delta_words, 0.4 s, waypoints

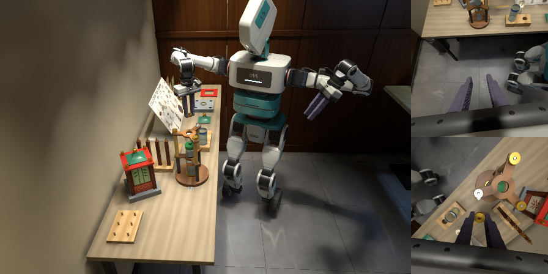R -104 729 1290, 0 100 0, -83 0 -55, 25. L 469 692 1186, -50 87 -4, -6 0 100, 36. Base. Camera 1060, -2 56 83, 100 3 0

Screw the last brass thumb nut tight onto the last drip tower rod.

R right 28 down 8 near 27 ccw 7 close 15 L right 0 B500500500
